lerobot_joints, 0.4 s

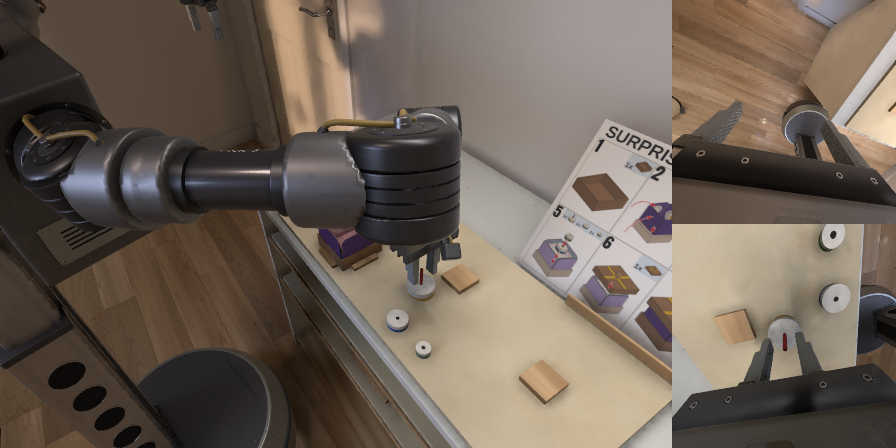R joints 105 61 -124 105 -68 2 -127, 457 -461 69, 0 0 -100, -98 19 0, 32. L joints 131 35 -135 85 -75 34 131, 564 386 297, 0 0 -100, 0 -100 0, 110. Torso joints 738. Camera 27 -799 693, 44 59 -67, 74 -66 -10
{"right_j1.pos": 105.1, "right_j2.pos": 61.0, "right_j3.pos": -124.0, "right_j4.pos": 104.9, "right_j5.pos": -68.2, "right_j6.pos": 2.1, "right_j7.pos": -127.2, "right_grip.pos": 29, "left_j1.pos": 131.3, "left_j2.pos": 34.7, "left_j3.pos": -134.8, "left_j4.pos": 84.8, "left_j5.pos": -75.0, "left_j6.pos": 34.4, "left_j7.pos": 131.4, "left_grip.pos": 100, "t1.pos": 738.4}

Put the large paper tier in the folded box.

{"right_j1.pos": 104.3, "right_j2.pos": 61.0, "right_j3.pos": -124.0, "right_j4.pos": 104.9, "right_j5.pos": -67.4, "right_j6.pos": 1.4, "right_j7.pos": -127.3, "right_grip.pos": 29, "left_j1.pos": 131.3, "left_j2.pos": 34.6, "left_j3.pos": -134.8, "left_j4.pos": 84.8, "left_j5.pos": -75.0, "left_j6.pos": 34.4, "left_j7.pos": 131.4, "left_grip.pos": 100, "t1.pos": 738.4}
